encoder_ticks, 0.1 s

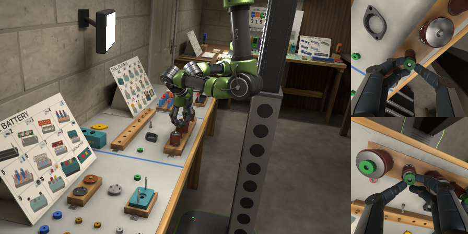R joints -56 -20 110 -35 -109 -66, 249 -66 104, -1 3 -100, -44 90 3, 8, tips 0 -14 142, 12 18 146, -12 5 144. L joints -24 -23 113 34 -108 66, 238 93 102, 2 3 -100, -80 -60 -3, 10, tips 0 17 144, 12 -17 146, -12 -4 143. Torso joints 836. Base. Camera -20 1394 648, 20 -91 -36, -97 -24 8
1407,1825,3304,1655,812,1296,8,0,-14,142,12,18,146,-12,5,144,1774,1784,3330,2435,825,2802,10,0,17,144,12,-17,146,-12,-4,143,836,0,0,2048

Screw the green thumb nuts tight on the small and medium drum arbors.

1406,1823,3305,1658,809,1297,0,0,5,134,12,-8,133,-12,-5,138,1769,1790,3328,2436,824,2803,0,0,-6,133,12,11,132,-12,2,140,836,0,0,2048
